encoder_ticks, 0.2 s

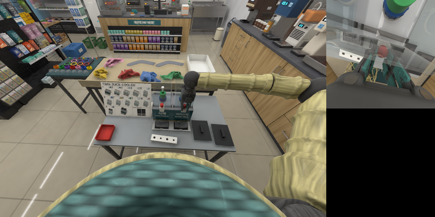R joints 94 48 79 121 -93 -81 75, 621 -137 240, 3 1 -100, -3 -100 -1, 24. Torso joints 691. Base. Head 1 50. Camera 123 1 815, 64 2 -77, 3 -100 0
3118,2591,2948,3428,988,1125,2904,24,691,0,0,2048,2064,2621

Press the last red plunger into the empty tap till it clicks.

3116,2589,2944,3419,1001,1128,2894,14,689,0,0,2048,2064,2621
